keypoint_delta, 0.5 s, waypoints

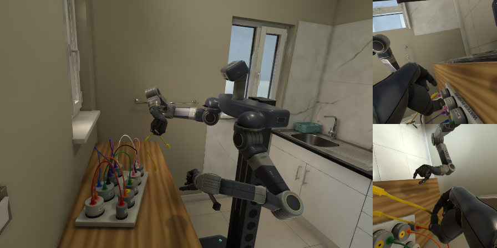R -137 335 998, -29 89 -35, 77 0 -63, 0, tips 17 39 108, 19 53 109, 7 45 63, -10 43 55, -22 42 51. L 24 525 855, -74 54 40, -48 0 -88, 19, tips 15 -23 124, 15 -70 125, 6 -44 74, -10 -40 66, -21 -40 60. Base. Camera 1504, 2 26 97, 100 -6 0

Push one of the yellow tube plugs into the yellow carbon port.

R500499505501500500501500500t502515490i503485489m500500500r500499501l500501500 L502499506500499501495500493t500501500i500500500m500501500r500500499l500500499 B500500499
